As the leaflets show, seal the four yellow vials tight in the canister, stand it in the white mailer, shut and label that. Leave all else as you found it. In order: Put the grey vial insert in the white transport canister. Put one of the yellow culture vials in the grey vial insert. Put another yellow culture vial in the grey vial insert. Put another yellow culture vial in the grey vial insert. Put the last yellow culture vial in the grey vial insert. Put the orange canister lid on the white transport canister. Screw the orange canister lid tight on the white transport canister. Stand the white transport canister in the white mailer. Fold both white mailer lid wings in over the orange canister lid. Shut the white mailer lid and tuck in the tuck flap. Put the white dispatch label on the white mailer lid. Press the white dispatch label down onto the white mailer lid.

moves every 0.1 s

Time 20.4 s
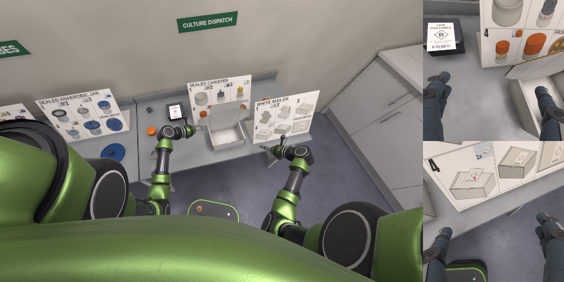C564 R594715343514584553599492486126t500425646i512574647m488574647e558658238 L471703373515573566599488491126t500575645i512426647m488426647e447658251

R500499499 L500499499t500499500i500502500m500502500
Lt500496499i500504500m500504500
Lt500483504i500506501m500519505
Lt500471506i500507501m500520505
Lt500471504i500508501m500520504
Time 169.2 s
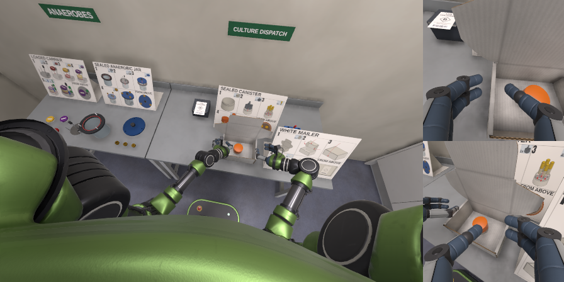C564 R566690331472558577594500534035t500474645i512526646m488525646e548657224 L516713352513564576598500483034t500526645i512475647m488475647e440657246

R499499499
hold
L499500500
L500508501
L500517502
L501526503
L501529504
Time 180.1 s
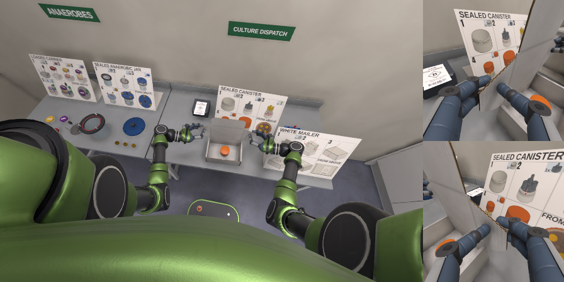C564 R559699357448534578583500555010t500487646i512512647m488515647e564656249 L485699367573534559563500422008t500514646i512489647m488488648e445657265

R499499497498508499500i500495500m500501500 L500499497498492502500i500505500
R498499496497509498500i500495500 L501499495498491502500i500505500
R497499494497510498500i500495500 L501499493498489502500t500496498i500502499m500504498
R497499491496511498500t500507497i500496498m500493498 L501499491497488502500t500489496i500505497m500509496
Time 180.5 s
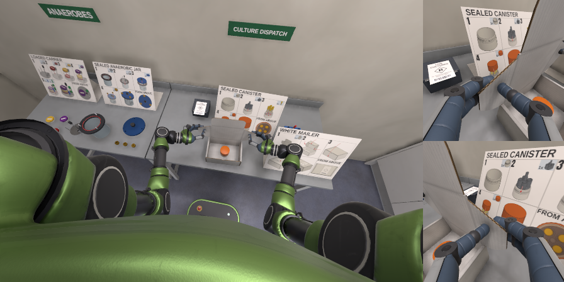C564 R559699356456537582588500547010t500485646i512507647m488517647e561657244 L485699366567538564569500428007t500514646i512494647m488487647e446658260

R495499489496513498500t500513495i500493496m500488496 L501498489497486503500t500484493i500509495m500514494
R494499488496514498500t500518492i500489494m500485494 L502498487496485503500t500483493i500510495m500515494
R493498487495516498500t500516493 L503498485496483504500
R491498486495517498500i500489495 L505498484495482503500i500510495m500514494
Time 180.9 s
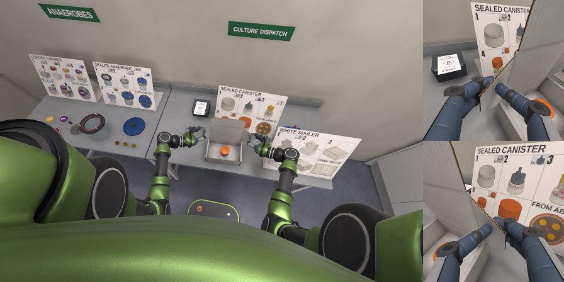C564 R557699353468542585594500535003t500490644i512505646m488513646e556658236 L486699363555542572579500439001t500511644i512495645m488489647e447658250

R489498486494518498500 L507499483495481503500m500514494
R487498486494518499500i500489494m500488495 L509499483495481503500
R485498487494518499500 L511499483495481503500
R483498488494518499500 L513498484494481503500
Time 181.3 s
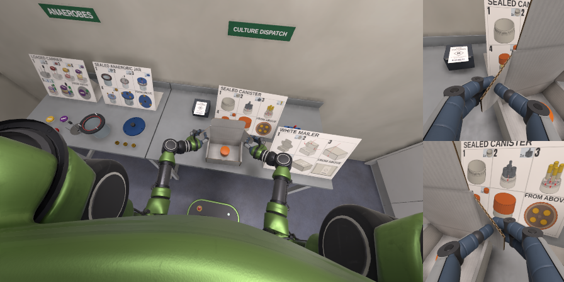C564 R554699350485548586599500517000t500492643i512505645m488512646e552657224 L488699359539548579590500456000t500509644i512495645m488490646e446656238

R482498490494517500500 L515498485494481502500
R481498492494517500500 L516498487494482501500
R481498494495515500500 L517498489495484501500
R481499496496514500500 L517499491496486501500
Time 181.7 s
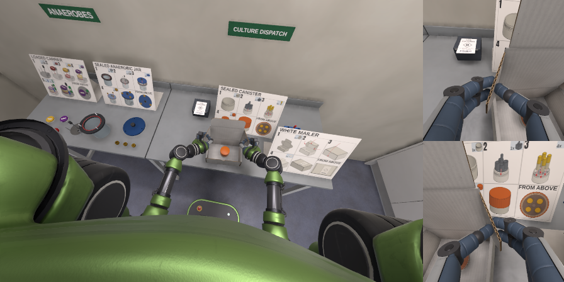C564 R550699348499554584600500501000t500492643i512505645m488510645e552656216 L491699356523554581596500472000t500509644i512495645m488492646e441655232

R482499498497511500500 L517499493496488501500
R483499499497508500500t500511495i500487494m500493497 L516499495497491500500t500488494i500511495m500510496
R485499500498505500500 L514499496498494500500
R490499501499503500500 L510499498
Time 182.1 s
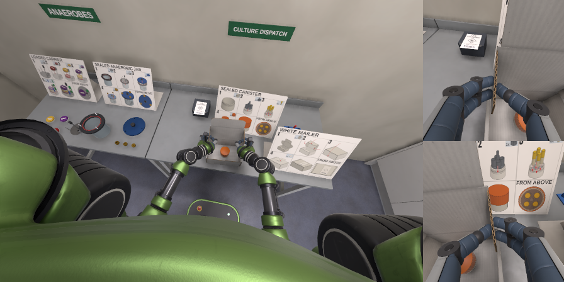C564 R545699347510557582599500488000t500492644i512506645m488508644e555655214 L496699354512557581599500486000t500509644i512494645m488494645e437655233

R494499500m500496499
Li500513494m500507496
hold
L502500499
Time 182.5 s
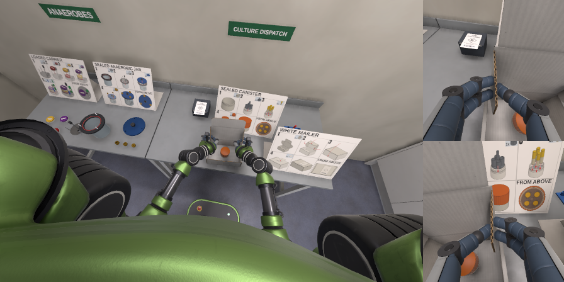C564 R544699347512557581599500486000t500491644i512507645m488507644e556655214 L497699354511557581599500487000t500509644i512494645m488494645e436655234

hold
Rt500511495i500488495m500498499 Lt500489495i500510496m500506498
R498501498499498500500t500509496i500489496m500499500 L501501497499499501500t500491496i500509497m500505499
R498503495499497500500t500508496i500490496 L501502495500498500500t500492496m500504499
R498505492500495500500t500508497i500490496m500501500 L501504491501500500500
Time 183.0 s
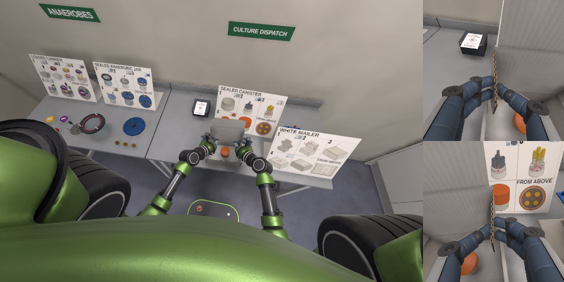C564 R543699347511557581599500487000t500491644i512507646m488508645e556655213 L498699353510557581599500488000t500509644i512493645m488494646e436655234

R498507488502493500500t500507497 L501506488502503500500t500493497i500511496m500504498
R498510485503492499500 L500509485503506500500m500503498
R497513483504490499500t500506497i500490496m500497498 L500511482504509500500i500509496
R497516482505489499500m500497499 L499514481505510500500t500493497i500508497m500502499
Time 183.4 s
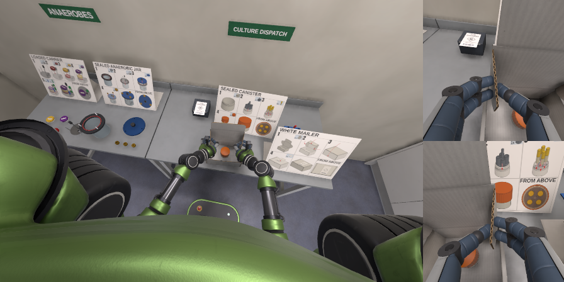C564 R543700344506555583600500492000t500491644i512508646m488508645e555655211 L498700350512555582599500486000t500510644i512493645m488494645e434654231

R498518482505488500500 L498516481505512499500
R498520482506488500500 L498519482505512499500
R499522483506488500500t500506498i500491497 L498520483505512499500m500501500
R499523485506488500500 L498521484505512499500
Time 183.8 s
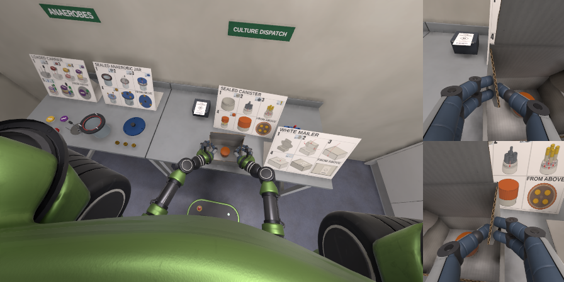C564 R542706338496549587600500505000t500490644i512508645m488506644e552654209 L497705344523550584597500474000t500510645i512492645m488494645e434652227

R500523487505488501500 L497522486505512499500i500509497
R500522489505489501500t500507497 L498522489505511498500t500493497
R501521491504490501500 L498520491505511498500
R500518493504491501500 L498518493504509498500
